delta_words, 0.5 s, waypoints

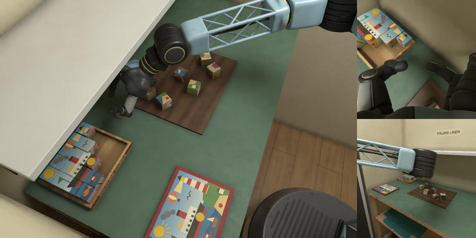R -205 651 475, -69 70 -18, -29 -4 96, 39, tips 0 -32 158, 30 124 157, 0 30 160, -30 124 158. Camera 738, 1 84 54, 100 -1 0

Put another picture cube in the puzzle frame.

R right 92 away 75 ccw 34 close 1t500500500i500500501m500500500r500501499
